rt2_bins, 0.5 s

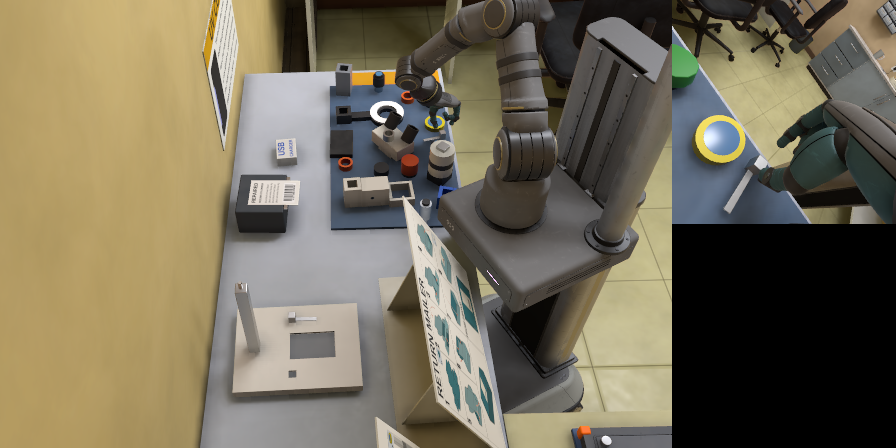R -13 -360 59, 0 0 -100, -98 22 0, 17, tips 13 19 105, 13 60 105, 5 36 62. Base. Camera 792 702 1225, -27 -59 -76, -89 45 -3

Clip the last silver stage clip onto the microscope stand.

0 129 128 105 128 128 128 202 128 128 128 128 128 128 128 128 128 128 128 128
